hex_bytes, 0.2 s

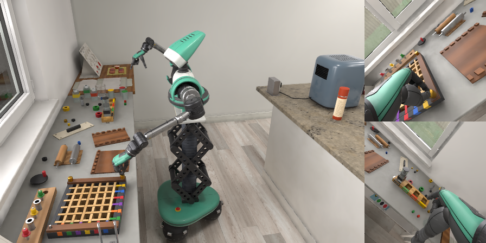R -351 631 2235, -1 100 -1, -95 -1 -30, 72, tips 15 -12 123, 15 105 124, 7 44 75, -10 40 66, -21 39 60. L -311 878 1191, -3 100 0, 100 3 8, 0, tips 16 -42 124, 17 -52 126, 6 -45 63, -10 -42 56, -22 -42 51. Base. Camera 962, 0 44 90, 100 1 0

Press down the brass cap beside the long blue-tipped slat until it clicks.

800800800800800800413800800800800800800800800800800800800800800800800800800800800800FE78008008008008008008008008007FF7F3800800800800800800800
